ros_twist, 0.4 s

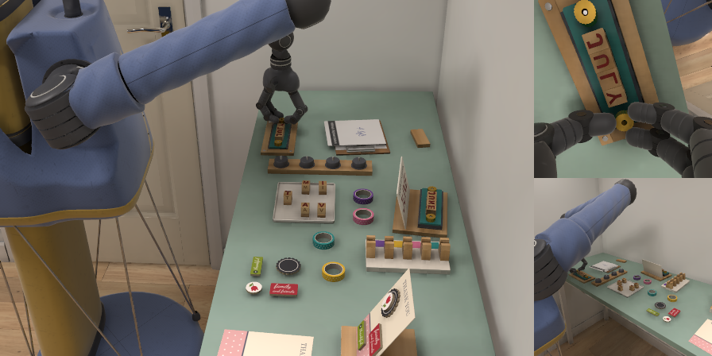R 530 279 28, 0 0 -100, -89 45 0, 11, tips 0 -19 158, 15 14 160, -15 14 160. Base. Camera 575 -1553 985, -5 84 -53, 100 3 -4

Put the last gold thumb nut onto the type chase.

twist: {linear: {x: -0.001, y: 0.000, z: -0.012}, angular: {x: 0.00, y: 0.00, z: 0.00}}
gripper: {position: 0.013}
thumb: {thumb_x: 0.000, thumb_y: -0.011, thumb_z: 0.003}
index: {index_x: 0.000, index_y: 0.013, index_z: 0.004}
middle: {middle_x: 0.000, middle_y: 0.010, middle_z: 0.003}
cmd_vel: {linear: {x: 0.000, y: 0.000}, angular: {z: 0.000}}
